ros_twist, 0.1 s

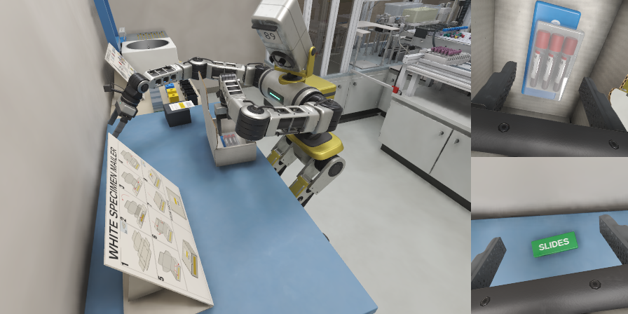R 728 -200 901, 67 5 -74, 7 -100 0, 110. L 294 -38 856, 0 0 -100, -98 18 0, 74. Base. Camera 640 820 1399, -32 -74 -59, -91 41 -3

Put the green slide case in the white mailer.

right_twist: {linear: {x: 0.000, y: 0.000, z: 0.000}, angular: {x: 0.00, y: 0.00, z: 0.00}}
right_gripper: {position: 0.110}
left_twist: {linear: {x: 0.026, y: 0.140, z: 0.079}, angular: {x: -0.18, y: 0.04, z: -0.01}}
left_gripper: {position: 0.070}
cmd_vel: {linear: {x: 0.000, y: 0.000}, angular: {z: 0.00}}
